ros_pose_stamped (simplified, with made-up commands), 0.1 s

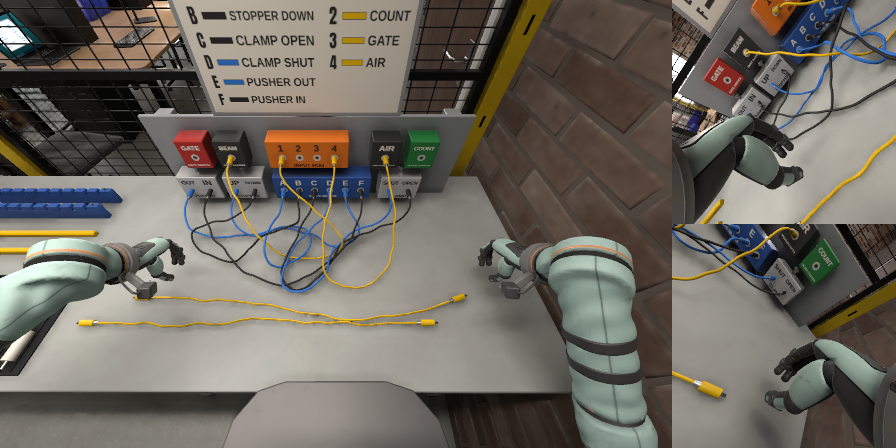R 382 -323 82, 0 -5 -100, 100 4 0, 22, tips 13 22 104, 20 57 105, 5 57 105. L 384 342 82, 1 4 -100, -100 5 -1, 23, tips 13 -22 105, 20 -57 105, 5 -57 105. Base. Head 0 45. Camera 131 1 552, 62 0 -78, 0 -100 0
right_pose: {position: {x: 0.3818, y: -0.3228, z: 0.0820}, orientation: {x: 0.693, y: 0.720, z: -0.018, w: 0.018}}
right_gripper: {position: 0.0224}
right_thumb: {thumb_x: 0.0129, thumb_y: 0.0217, thumb_z: 0.1042}
right_index: {index_x: 0.0199, index_y: 0.0566, index_z: 0.1054}
right_middle: {middle_x: 0.0049, middle_y: 0.0567, middle_z: 0.1049}
left_pose: {position: {x: 0.3840, y: 0.3424, z: 0.0823}, orientation: {x: -0.689, y: 0.725, z: 0.012, w: 0.019}}
left_gripper: {position: 0.0226}
left_thumb: {thumb_x: 0.0128, thumb_y: -0.0217, thumb_z: 0.1046}
left_index: {index_x: 0.0198, index_y: -0.0568, index_z: 0.1054}
left_middle: {middle_x: 0.0049, middle_y: -0.0570, middle_z: 0.1053}
base: {forward: 0.0000, left: 0.0000, turn_left: 0.000}
head: {pan: -0.001, tilt: 0.785}

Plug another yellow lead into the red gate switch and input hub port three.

right_pose: {position: {x: 0.3792, y: -0.3258, z: 0.0722}, orientation: {x: 0.702, y: 0.712, z: -0.020, w: 0.019}}
right_gripper: {position: 0.0223}
right_thumb: {thumb_x: 0.0126, thumb_y: 0.0214, thumb_z: 0.1041}
right_middle: {middle_x: 0.0048, middle_y: 0.0567, middle_z: 0.1049}
left_pose: {position: {x: 0.3809, y: 0.3487, z: 0.0718}, orientation: {x: -0.701, y: 0.712, z: 0.017, w: 0.019}}
left_gripper: {position: 0.0228}
left_thumb: {thumb_x: 0.0128, thumb_y: -0.0215, thumb_z: 0.1050}
left_index: {index_x: 0.0198, index_y: -0.0567, index_z: 0.1054}
left_middle: {middle_x: 0.0049, middle_y: -0.0574, middle_z: 0.1052}
base: {forward: 0.0001, left: 0.0000, turn_left: 0.000}
